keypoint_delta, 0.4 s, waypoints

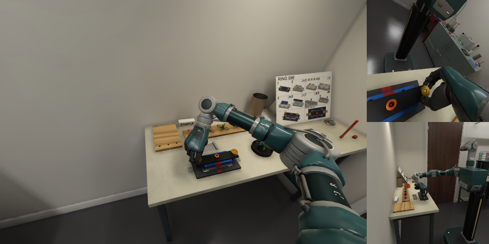R 62 475 360, 0 100 -1, -51 -1 -86, 24, tips 14 27 125, 24 66 126, 6 65 125, -10 40 66, -21 39 59. Base. Head -11 38. Camera 551, 0 62 79, 100 0 0

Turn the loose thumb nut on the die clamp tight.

R500500499507500466499501534t503518494i498489496m499493497r500500495l501500497 B500500500 E501500
